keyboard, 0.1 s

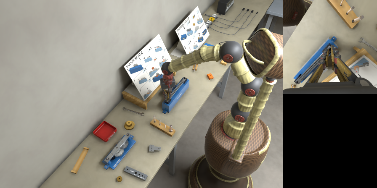R 90 1349 1147, 0 100 1, -99 0 -17, 7. Base. Camera 1472, -5 75 66, 100 7 0

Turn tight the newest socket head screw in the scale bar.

> d1 e12 x7
